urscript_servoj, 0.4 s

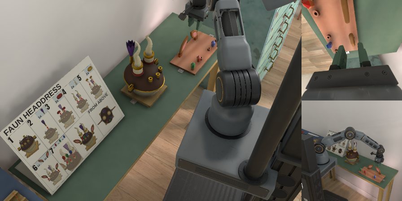R joints 62 59 66 1 55 40, 337 -511 122, 1 1 -100, 98 -22 1, 30. Torso joints 517. Base. Camera 32 754 1152, 24 -58 -78, -92 -38 0
servoj([1.0784, 1.0223, 1.1599, 0.0172, 0.9615, 0.7005])
rq_move(173)
set_torso([0.517])
set_base([0.000, 0.000, 0.0000])

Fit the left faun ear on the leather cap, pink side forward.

servoj([1.0776, 1.0289, 1.1590, 0.0058, 0.9483, 0.7078])
set_base([0.000, 0.000, -0.0004])
